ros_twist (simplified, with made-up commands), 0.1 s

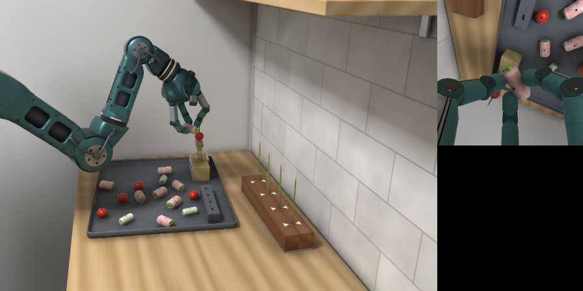R 564 174 214, 28 25 -93, -92 36 -18, 18, tips 0 -14 150, 20 11 152, -13 7 150. Base. Camera 355 -980 587, 22 91 -35, 97 -24 1

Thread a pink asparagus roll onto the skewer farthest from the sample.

twist: {linear: {x: 0.165, y: -0.230, z: 0.003}, angular: {x: 0.00, y: -0.03, z: -0.59}}
gripper: {position: 0.004}
thumb: {thumb_x: 0.000, thumb_y: 0.000, thumb_z: 0.000}
index: {index_x: 0.000, index_y: 0.000, index_z: 0.000}
middle: {middle_x: 0.000, middle_y: 0.000, middle_z: 0.000}
cmd_vel: {linear: {x: 0.000, y: 0.000}, angular: {z: 0.00}}
